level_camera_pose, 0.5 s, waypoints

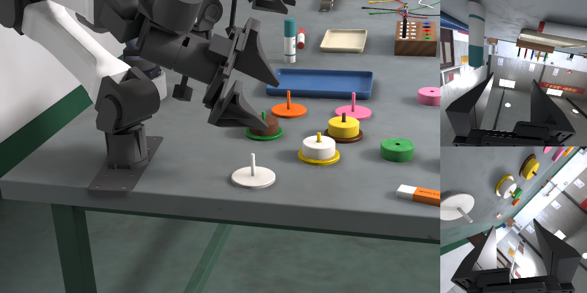R 50 341 913, 91 42 -2, 28 -57 77, 75. L 137 335 1529, 93 22 -31, 32 -2 95, 75. Camera 443, -2 41 91, 100 5 0
R513585478591542498528443577075 L534584632593522469532498595075

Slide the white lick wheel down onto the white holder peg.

R521589481564577498530478593075
